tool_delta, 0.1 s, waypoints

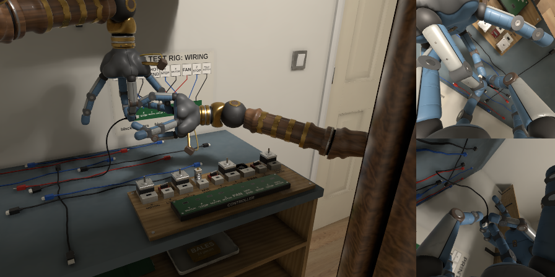R -201 258 803, -99 0 -15, 0 -100 0, 23, tips 0 -21 178, 146 0 157, 0 21 179, -146 0 158. L -218 246 797, 0 100 0, 46 0 -89, 10, tips 0 14 178, 116 0 177, 0 -15 178, -116 0 177. Base. Camera 451, 0 37 93, 100 -1 0

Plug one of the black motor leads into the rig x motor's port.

R498500498500500500499t500500499i500500500m500501500r500500500 L501500501500499500490t500492496i500500500m500513493r500500500 B500499500
